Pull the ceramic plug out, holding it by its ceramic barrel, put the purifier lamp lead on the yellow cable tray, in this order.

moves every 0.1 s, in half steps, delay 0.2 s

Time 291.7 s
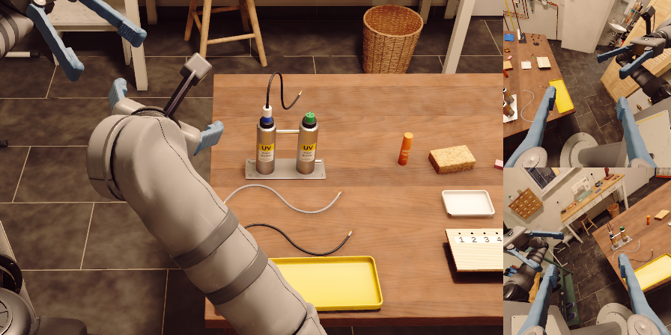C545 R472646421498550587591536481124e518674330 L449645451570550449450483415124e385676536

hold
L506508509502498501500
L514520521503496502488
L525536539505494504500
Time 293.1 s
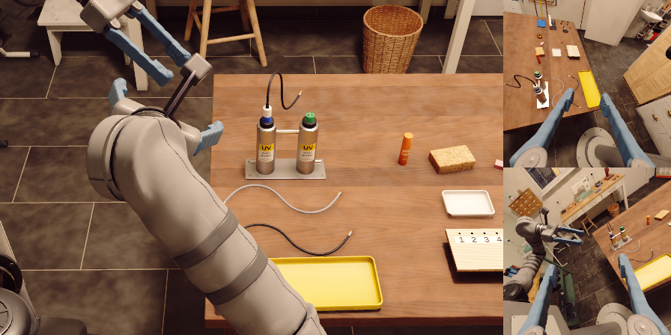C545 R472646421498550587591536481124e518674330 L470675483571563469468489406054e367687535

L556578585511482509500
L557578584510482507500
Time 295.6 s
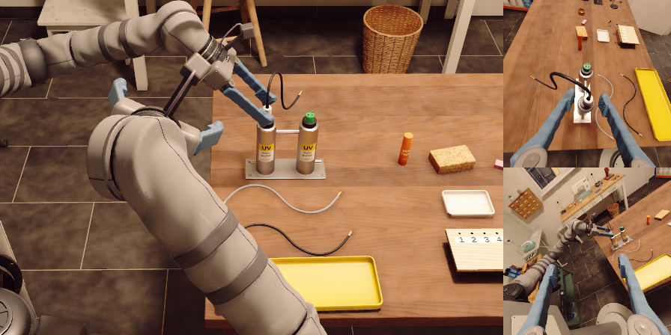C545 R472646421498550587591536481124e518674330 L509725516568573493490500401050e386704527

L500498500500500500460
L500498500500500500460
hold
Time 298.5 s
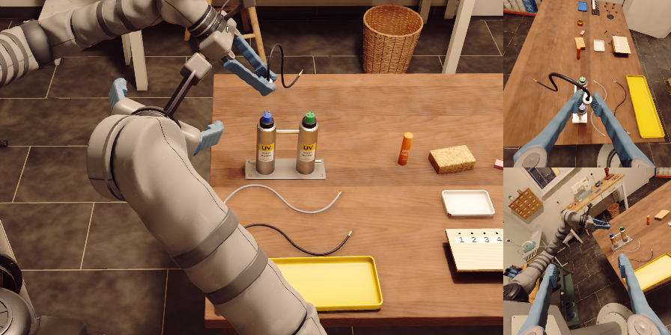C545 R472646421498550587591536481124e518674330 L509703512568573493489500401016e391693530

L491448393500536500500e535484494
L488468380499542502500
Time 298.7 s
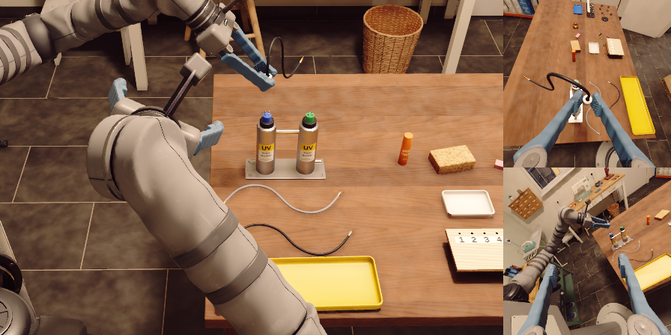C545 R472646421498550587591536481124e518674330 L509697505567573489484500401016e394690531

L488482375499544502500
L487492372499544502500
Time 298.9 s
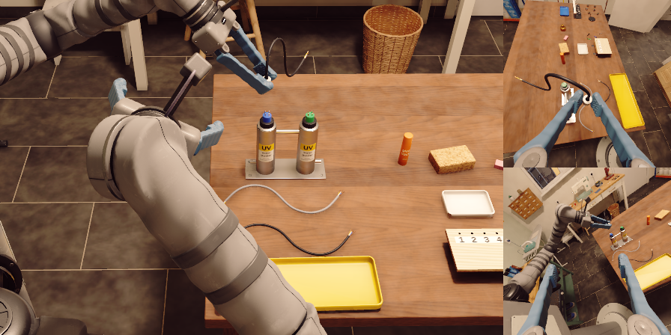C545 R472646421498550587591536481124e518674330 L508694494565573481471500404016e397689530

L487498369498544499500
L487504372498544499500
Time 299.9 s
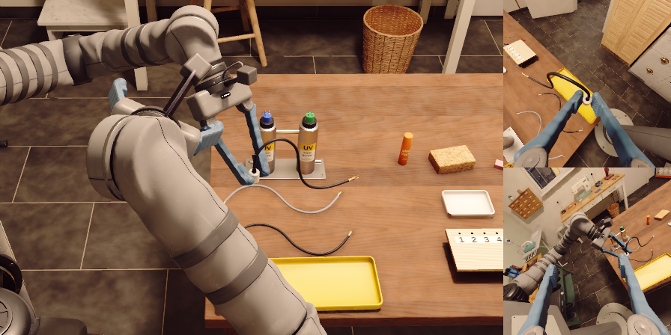C545 R472646421498550587591536481124e518674330 L502708443538573444417500444016e413698518

L496594489500528500500e495538484
L498580496
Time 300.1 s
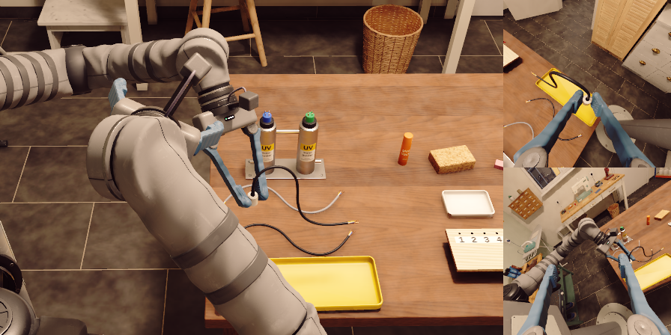C545 R472646421498550587591536481124e518674330 L501718441531573439411500454016e413702517

L498566499500508500500
L500548500
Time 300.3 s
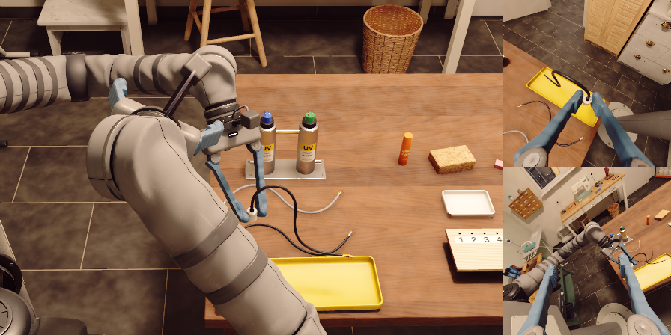C545 R472646421498550587591536481124e518674330 L501726440527573437408499460016e412705515

L500534500
L500518500
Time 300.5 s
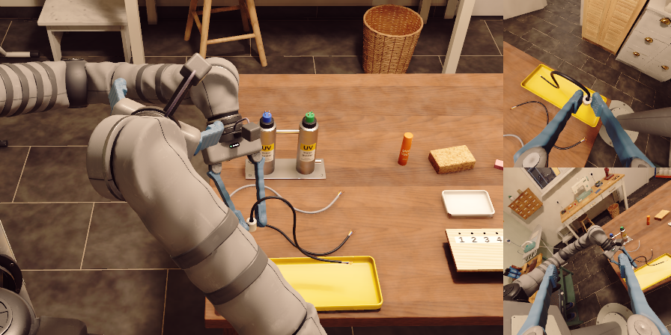C545 R472646421498550587591536481124e518674330 L501731440526573437408499461016e411707514

hold
hold
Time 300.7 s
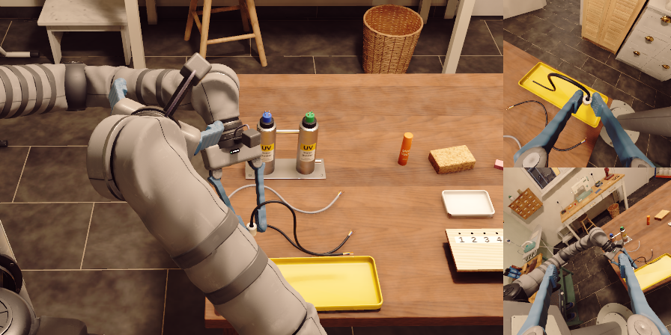C545 R472646421498550587591536481124e518674330 L501733440526573437408500461016e411708514

hold
L500500500
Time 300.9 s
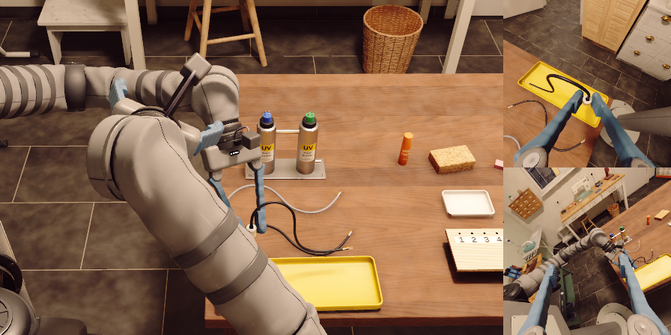C545 R472646421498550587591536481124e518674330 L501733440526573437408500461016e410708514

hold
hold
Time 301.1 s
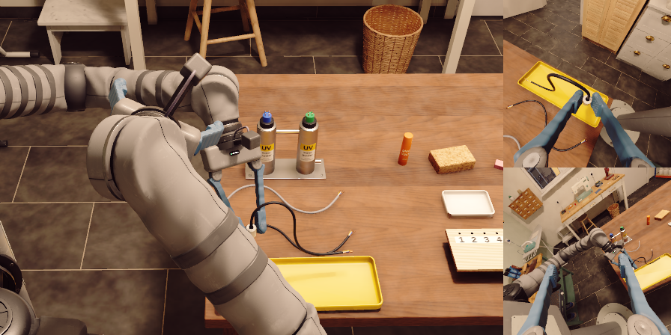C545 R472646421498550587591536481124e518674330 L501733440526573437408500461016e410708514

hold
hold
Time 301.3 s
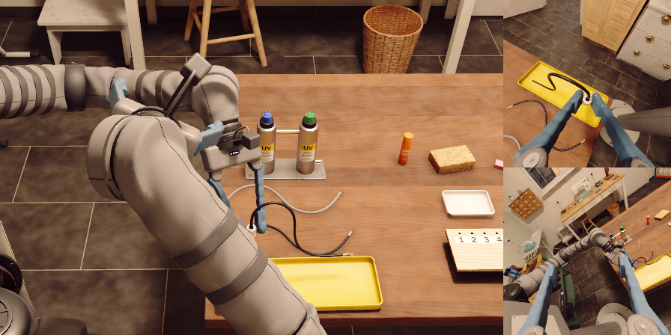C545 R472646421498550587591536481124e518674330 L501733440526573437408500461016e410708514

hold
hold
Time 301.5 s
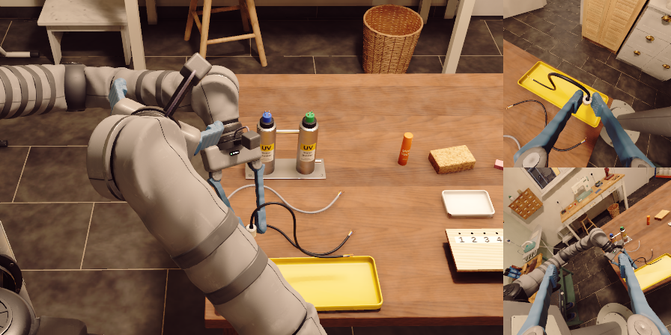C545 R472646421498550587591536481124e518674330 L501733440526573437408500461016e410708514

hold
L500502500
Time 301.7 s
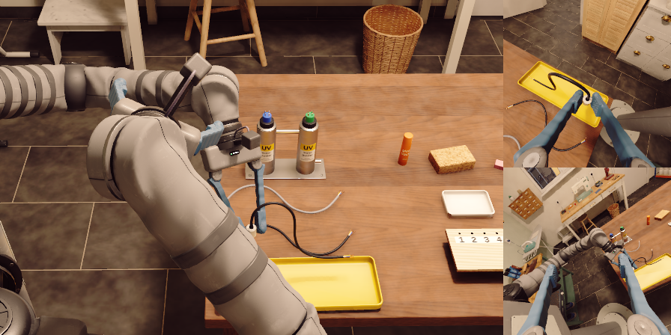C545 R472646421498550587591536481124e518674330 L501733440526573437408500461016e410708514

L500516500
L500534500
L500548497500498500500
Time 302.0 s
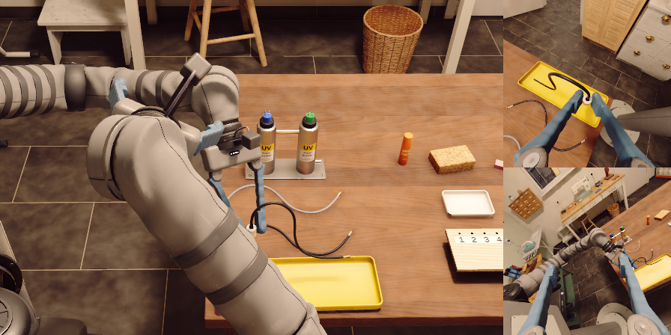C545 R472646421498550587591536481124e518674330 L501733440526573437408500461016e410709514

L498554499503498500500
L496554502513498500500
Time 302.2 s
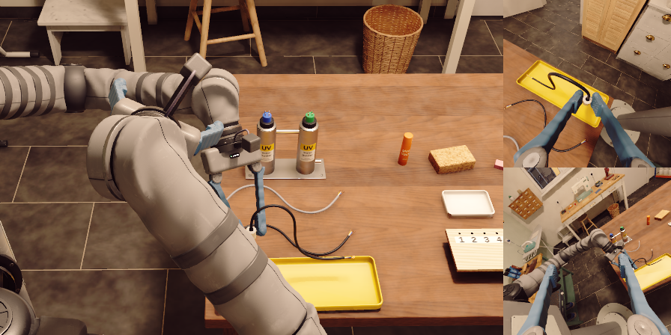C545 R472646421498550587591536481124e518674330 L501737440526573437408499461016e409710513

L494554505523498503500
L491552506535500504500
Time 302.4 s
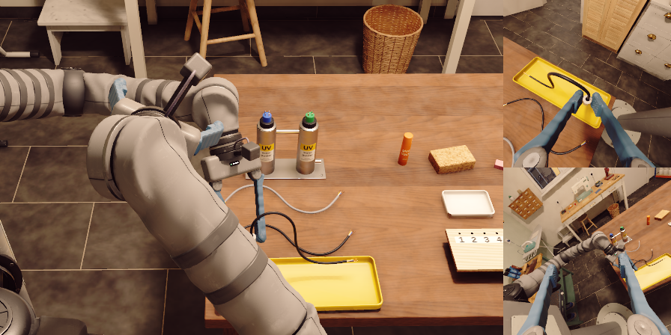C545 R472646421498550587591536481124e518674330 L501742440527573438408500461016e408712513

L488550506541500506500
L487548507545500507500
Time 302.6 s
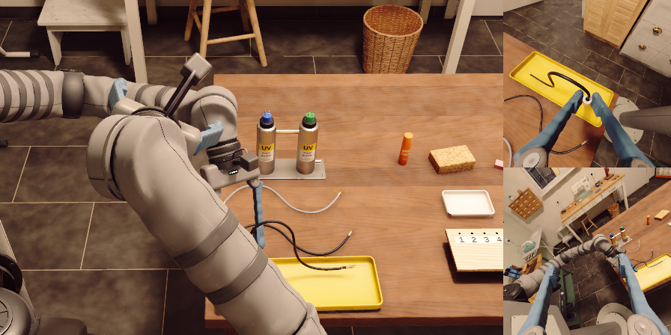C545 R472646421498550587591536481124e518674330 L500747440526578444408502460016e410711513

L488548509545500507500e543474490
L488548509545500507500
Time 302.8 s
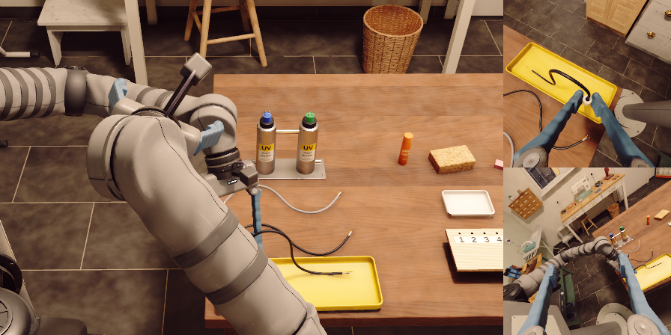C545 R472646421498550587591536481124e518674330 L499751441525585454408506461016e413708513

L488546509542500507500
L490538507536500505500
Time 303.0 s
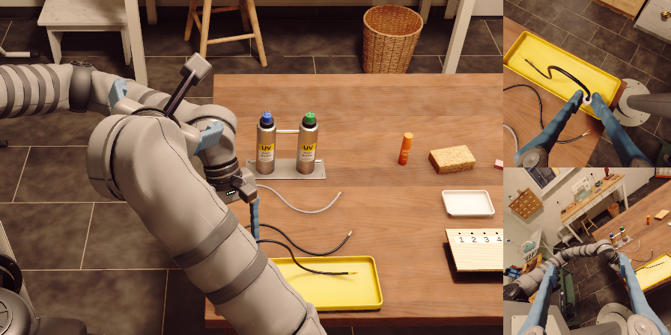C545 R472646421498550587591536481124e518674330 L498756442523591467408510462016e417706512

L492530507529500505500
L495516504519500502500e526478492
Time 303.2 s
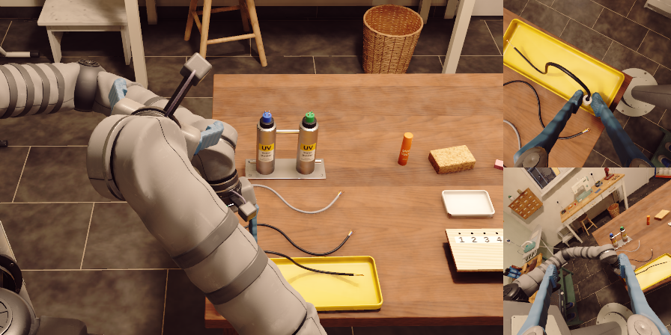C545 R472646421498550587591536481124e518674330 L497760442521595479408513464016e421704510

hold
hold
